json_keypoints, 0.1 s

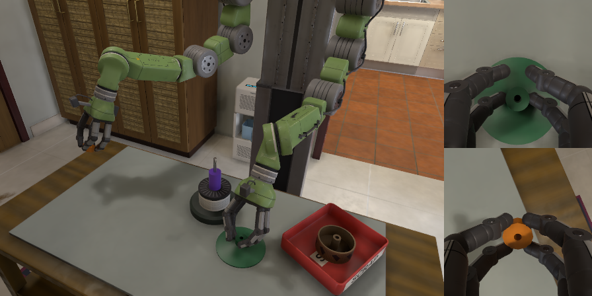R 605 -434 983, 43 -20 -88, -36 -93 4, 9, tips 19 -12 145, 18 13 146, -18 14 145, -18 -14 145. L 673 78 903, 56 -12 -82, -20 -98 0, 16, tips 19 15 147, 18 -17 147, -18 -20 147, -18 20 147. Base. Camera 1142 232 1467, -77 -34 -54, -41 91 2
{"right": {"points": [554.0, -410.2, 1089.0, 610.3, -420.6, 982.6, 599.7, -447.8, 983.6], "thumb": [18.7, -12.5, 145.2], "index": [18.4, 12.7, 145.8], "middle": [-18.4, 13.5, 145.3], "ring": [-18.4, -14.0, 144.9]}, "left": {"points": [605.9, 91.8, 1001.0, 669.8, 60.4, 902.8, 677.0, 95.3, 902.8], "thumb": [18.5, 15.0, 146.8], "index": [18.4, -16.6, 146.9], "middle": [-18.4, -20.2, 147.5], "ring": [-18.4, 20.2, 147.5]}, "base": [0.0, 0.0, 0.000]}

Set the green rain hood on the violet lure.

{"right": {"points": [554.0, -410.3, 1089.0, 608.7, -425.0, 982.7, 601.4, -443.6, 983.5], "thumb": [17.9, -4.2, 142.2], "index": [18.4, 0.8, 140.9], "middle": [-18.4, -0.1, 139.7], "ring": [-18.4, -0.8, 139.7]}, "left": {"points": [606.0, 91.6, 1003.4, 670.5, 63.8, 905.2, 676.2, 91.5, 905.1], "thumb": [18.5, 11.4, 144.4], "index": [18.4, -10.5, 143.9], "middle": [-18.4, -13.4, 144.4], "ring": [-18.4, 13.4, 144.3]}, "base": [0.1, 0.0, 0.000]}
